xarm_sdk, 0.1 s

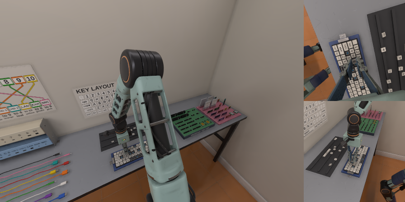R 447 -26 50, -1 0 -100, 99 -17 -1, 15. Camera -7 84 716, 68 -47 -56, -57 -82 0
arm.set_servo_cartesian([446.7, -26.4, 49.6, -179.7, 0.0, 80.4])
arm.set_gripper_position(95)

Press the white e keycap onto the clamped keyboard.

arm.set_servo_cartesian([446.9, -26.2, 50.0, -179.6, 0.1, 80.3])
arm.set_gripper_position(60)
